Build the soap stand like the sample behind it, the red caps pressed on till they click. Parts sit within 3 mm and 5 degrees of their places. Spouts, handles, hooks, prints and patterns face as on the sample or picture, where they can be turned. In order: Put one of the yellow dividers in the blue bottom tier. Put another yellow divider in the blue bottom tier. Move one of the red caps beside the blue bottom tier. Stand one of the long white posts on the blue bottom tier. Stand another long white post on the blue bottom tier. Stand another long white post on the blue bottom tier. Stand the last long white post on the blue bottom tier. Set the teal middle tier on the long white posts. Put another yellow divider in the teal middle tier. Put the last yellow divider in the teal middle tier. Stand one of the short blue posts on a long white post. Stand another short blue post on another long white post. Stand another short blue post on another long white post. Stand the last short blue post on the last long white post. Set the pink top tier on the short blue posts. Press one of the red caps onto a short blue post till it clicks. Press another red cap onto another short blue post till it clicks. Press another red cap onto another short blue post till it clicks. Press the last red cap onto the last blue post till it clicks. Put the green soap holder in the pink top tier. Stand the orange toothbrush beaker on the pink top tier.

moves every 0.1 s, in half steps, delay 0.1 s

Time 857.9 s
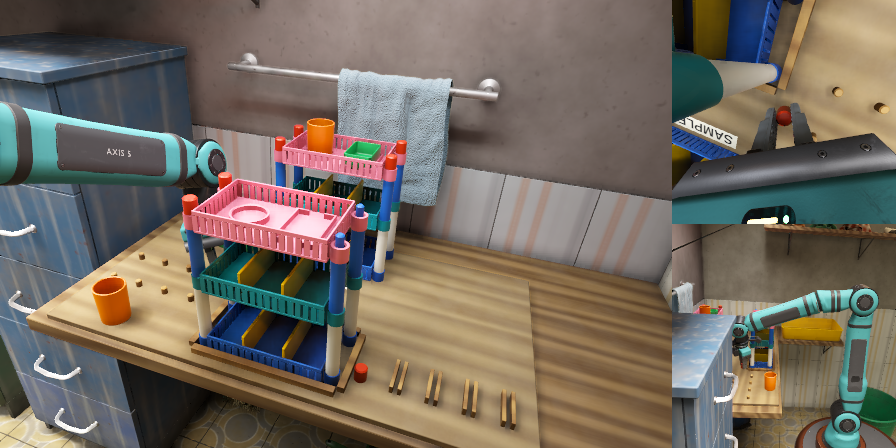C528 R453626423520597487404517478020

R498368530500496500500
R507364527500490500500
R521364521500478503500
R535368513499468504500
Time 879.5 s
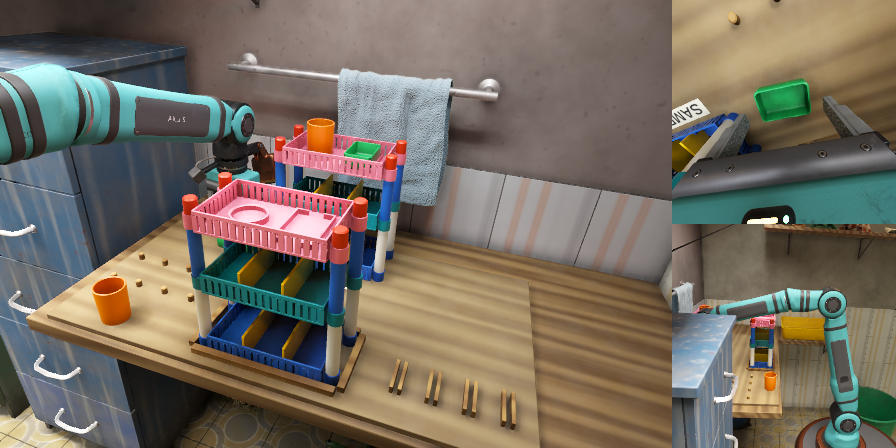C528 R448622466500600500412500548103

hold
hold
hold
hold
hold
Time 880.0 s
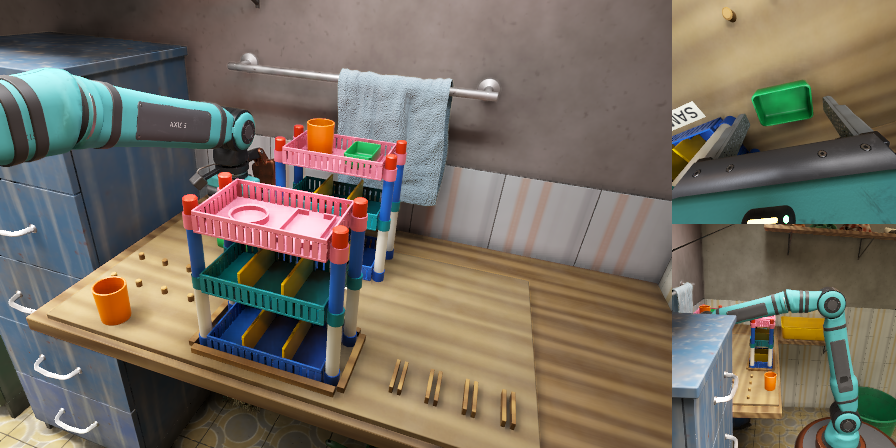C528 R448624466500600500412500548103

R501498499
R503498497
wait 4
R499506499500502500500
R499516499
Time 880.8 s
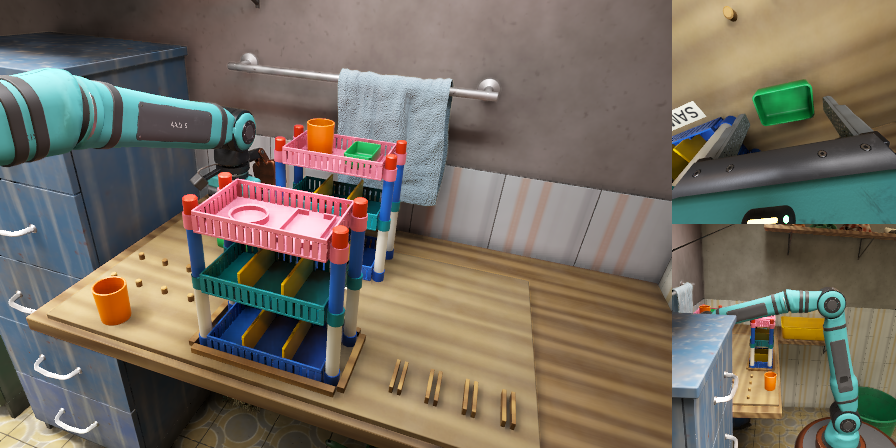C528 R448624466500600500412500548103

R499528499500504500500
R499534499
R499532499
R500526497
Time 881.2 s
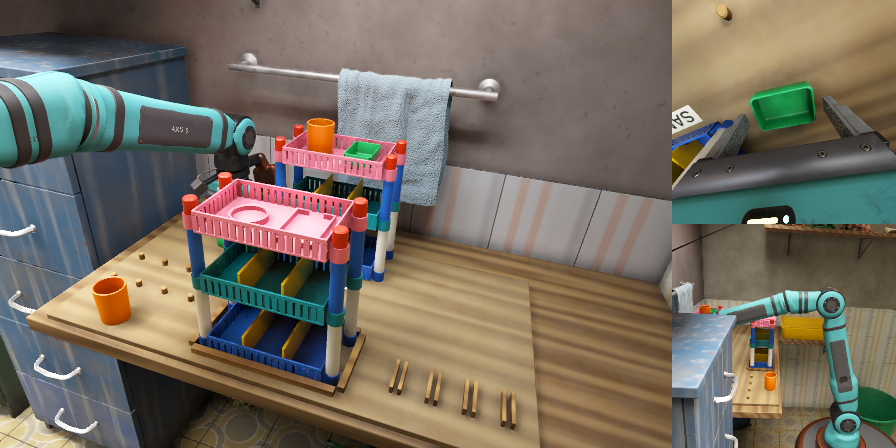C528 R448628466500600500413500549103

R500516497
hold
hold
R500498500503500500471
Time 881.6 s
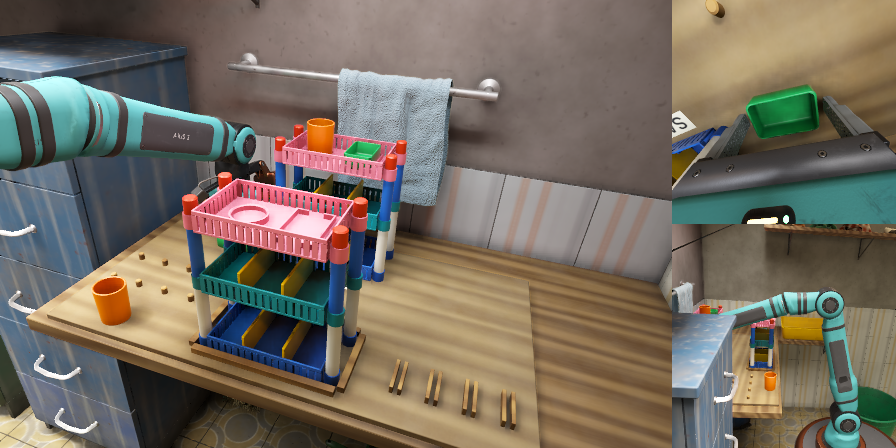C528 R448632466500600500413500549103

hold
hold
R500498497500500500500
hold
